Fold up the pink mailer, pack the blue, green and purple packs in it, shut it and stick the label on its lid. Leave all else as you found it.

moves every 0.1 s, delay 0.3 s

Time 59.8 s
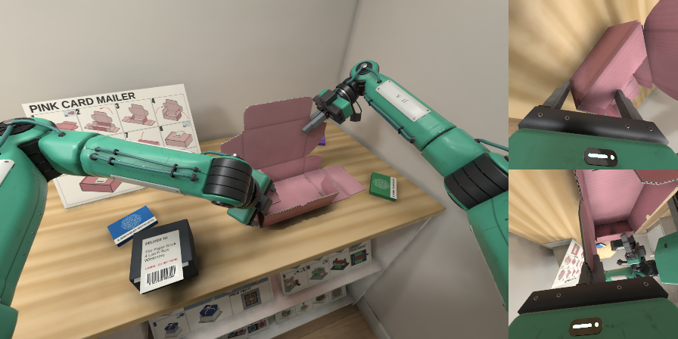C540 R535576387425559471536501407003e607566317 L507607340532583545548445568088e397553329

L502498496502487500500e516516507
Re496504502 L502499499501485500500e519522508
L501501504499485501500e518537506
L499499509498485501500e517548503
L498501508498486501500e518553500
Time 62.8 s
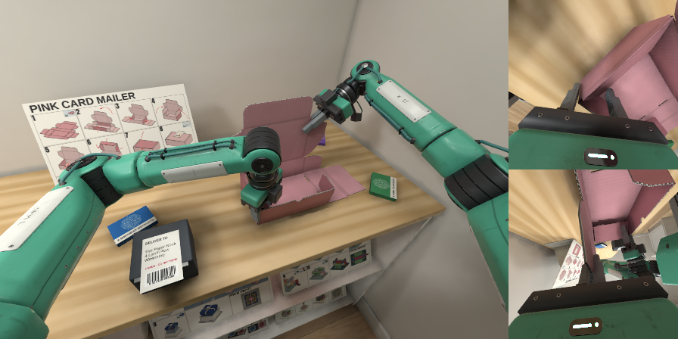C540 R535576388424560473535501406003e607566317 L506611340502599513562488578050e413575334

L499499505511514508500
L499498506511514508497e508484503
L499498506510513509500e509475504
Re494501503 L499498506510512510497e510468504
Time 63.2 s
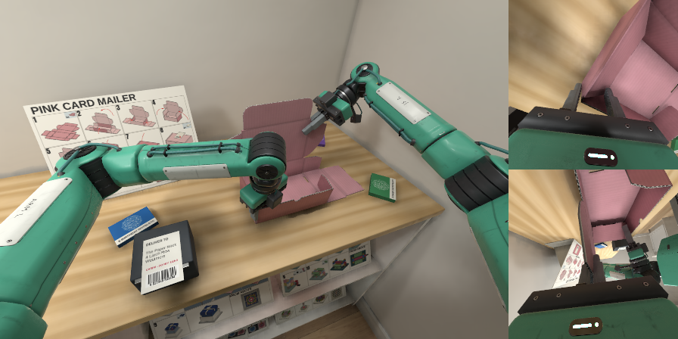C540 R535577388424560474534502406003e608567317 L505612341496598521578490561045e415569335

L499499505512510510500e511474503
L498499506514507509497e513476502
L498500506515504509500e516479502
L498499508516502509500e521475501
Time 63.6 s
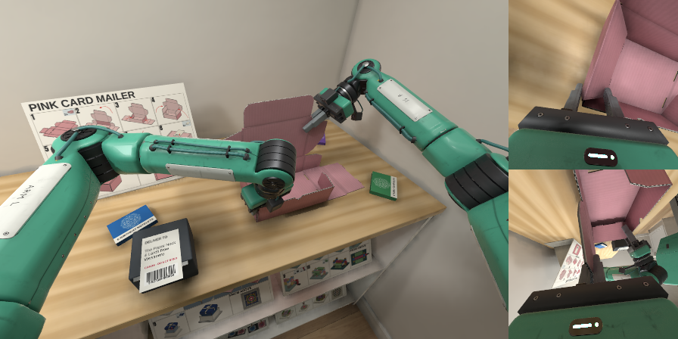C540 R535576388424560473535502406003e608566317 L505611343488592536589494545042e419557336

L497499508517502509500e523472500
L497499507517501509497e528468498
L497500507517501510500e531469497
L497502507515501509500e531475496
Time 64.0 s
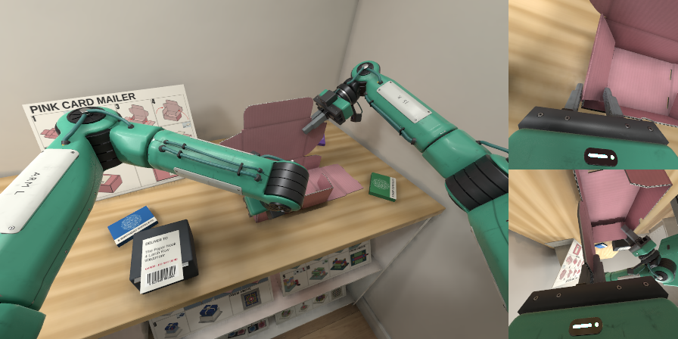C540 R535576388424560474535503406003e608566317 L504611345479581555592497539040e428547337

L498508506510501506500e522488498
L498513505e511501500
L496514508500500502500
L494514513
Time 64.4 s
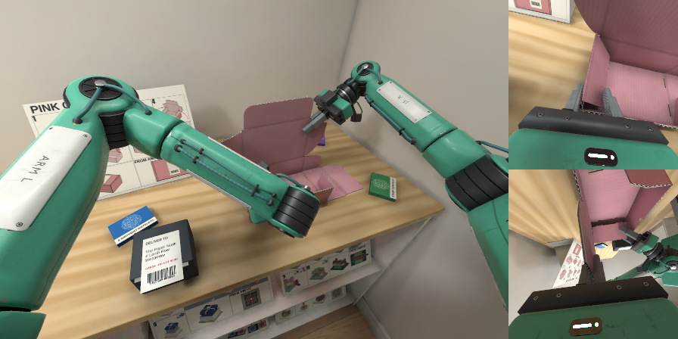C540 R535576388424560474535503406003e608567317 L503610347472565571593499537039e437537336

L492512517
L492509517
L494506513
L497502506501499501486
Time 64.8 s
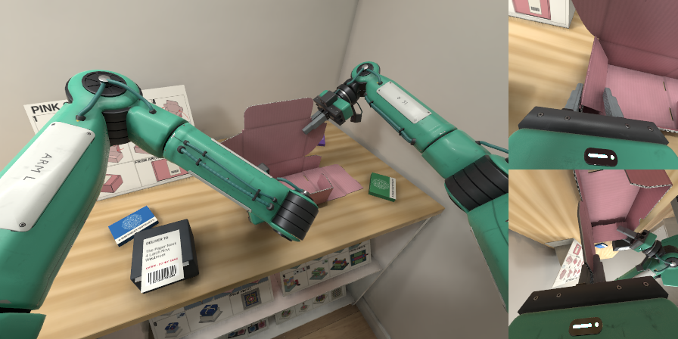C539 R535576389424559474534503406003e608567318 L502611351472563573593499537040e436536336

L496501503501499501500
L494501501
hold
L495501502499498501500
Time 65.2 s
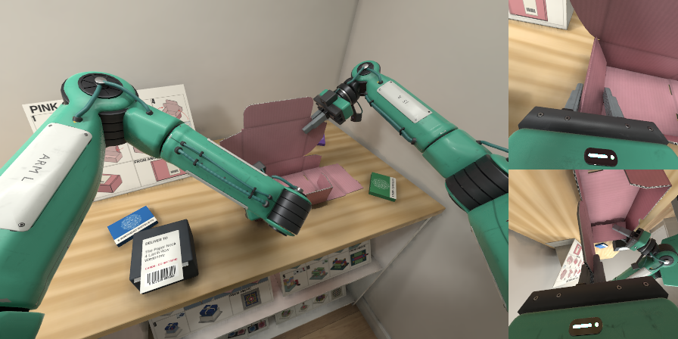C540 R535576388424559474534503406003e608566317 L500613353472562573593500536033e435536335

L495502503494498499500
L495503505487498496496e480502499
L496503506483498494500
L496503507483498494504
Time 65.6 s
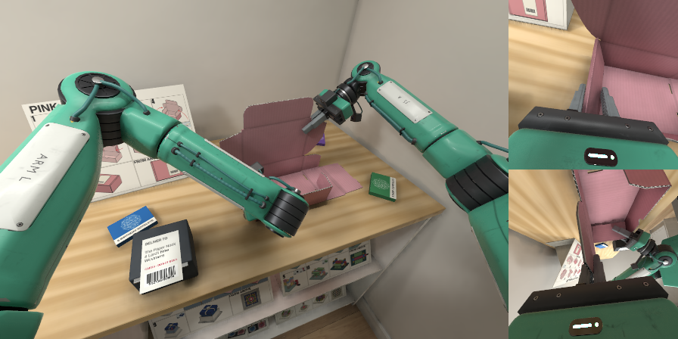C540 R535576388424560475534504406003e608566317 L499613353473563573594500535029e432537335

L493504509487498496500
L489505511492498499490
L491504509496498500490
L495503505498498501490
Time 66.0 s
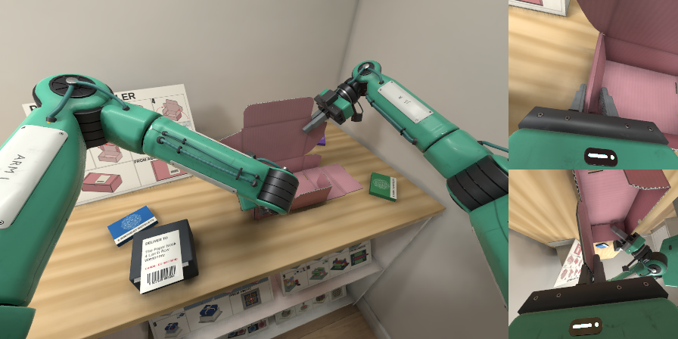C540 R535576389424560475533504406003e608566317 L498614355479579558593499536027e421538334

L498502503499498502490
L498501503499498502490
L499501503499498502490
L499501503500497502491
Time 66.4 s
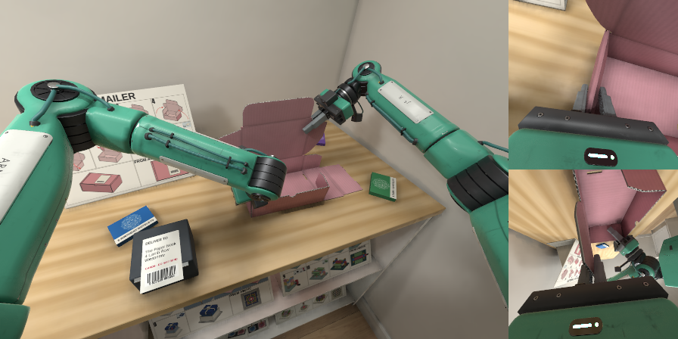C540 R535576389424560476533504406005e608566317 L496615357481582554594498535020e418539334

hold
L499501503500497503500
hold
hold
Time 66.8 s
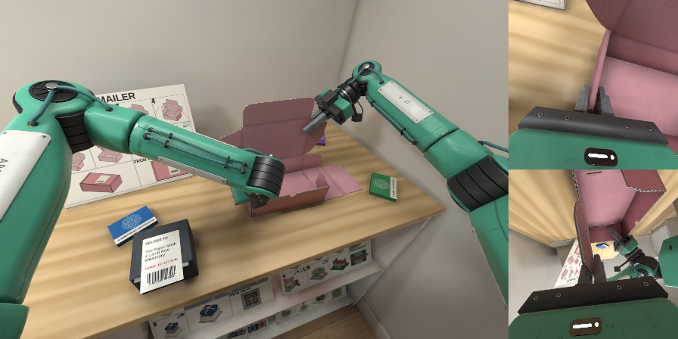C540 R536576389424560475533504406005e608566317 L496615356482582554594498535016e417539334

hold
hold
hold
L500501504500497501490
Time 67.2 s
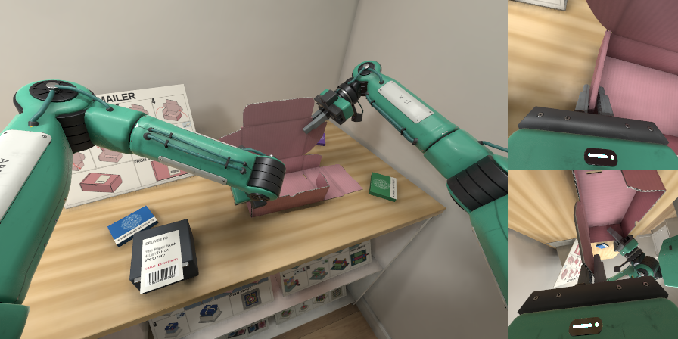C540 R536576389424560475533504406005e609566317 L495615356481582553594499534015e418539334

hold
hold
L500500503500496502497
L500500503
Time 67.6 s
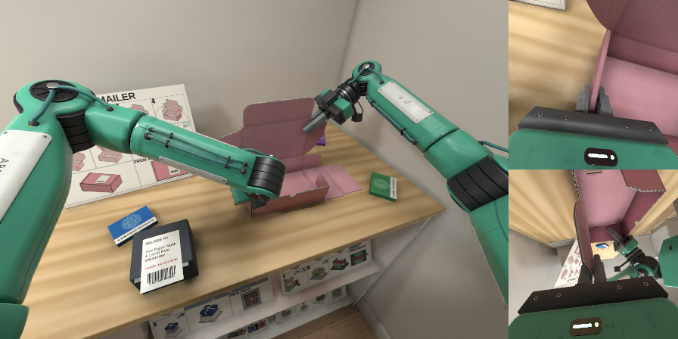C540 R536576389424560476533504406005e609566317 L495615356481582553594499534015e418539334

hold
hold
L502500498
L504500493
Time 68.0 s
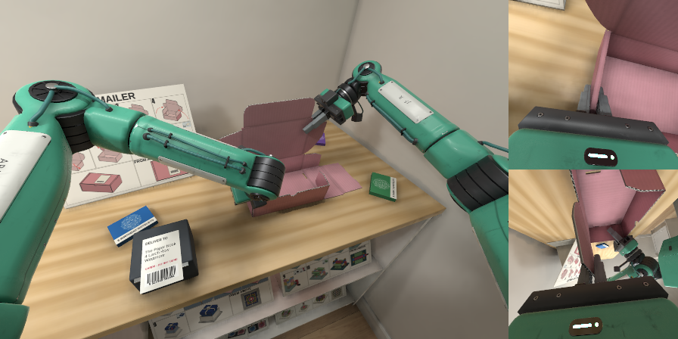C540 R536576389424560476534504406005e608566316 L495615356481583553594499534011e417539334

L505500489e514498502
L505500489
L505500488
L505500488
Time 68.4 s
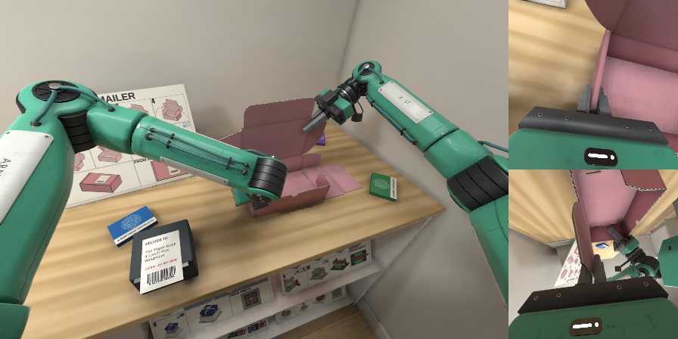C540 R536576388424560475534504406004e608566316 L496615355481582553594499535011e419539334

L505500487500499501500
L505500487
L503500491
hold
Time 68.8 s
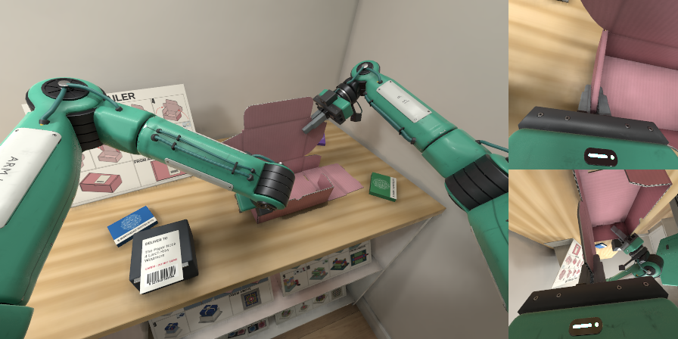C540 R535576387425560472536502407003e607566317 L498615350479582553593500536009e423538335

hold
L503499500499500500518
L505498504
R499504501 L501498511500500500500
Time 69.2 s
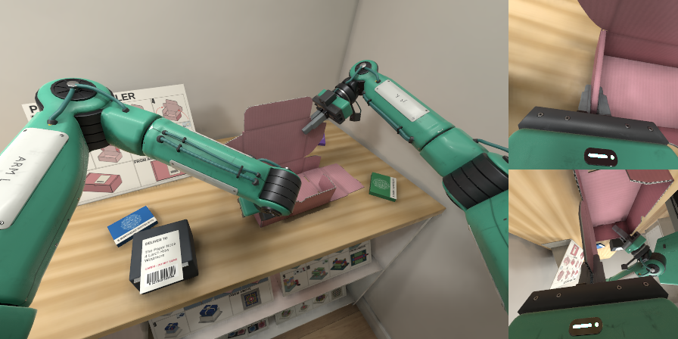C540 R535576387425560470537500407003e607566317 L500615347478582553593500537009e425539335

R499504502 L494499517
L490499521
L490500522500499500496e489500499
R498504498 L490501515500499500495e491500499
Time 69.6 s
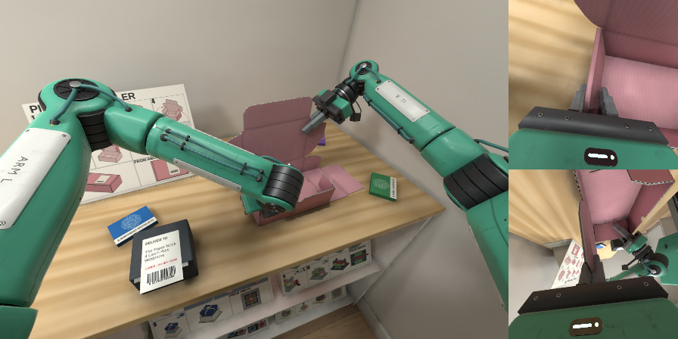C540 R535576388425560472536501407003e607566317 L501615349478582553593501537028e426539335

L490501508e491499498
L493501503500500500490e494501499
L496501501500500500484
L498500501
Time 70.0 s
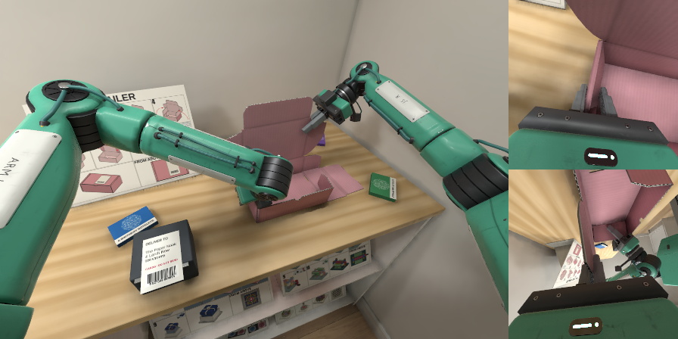C540 R535577389424560473535502406003e607566317 L497615357478582553593500537024e420539334

hold
hold
hold
hold
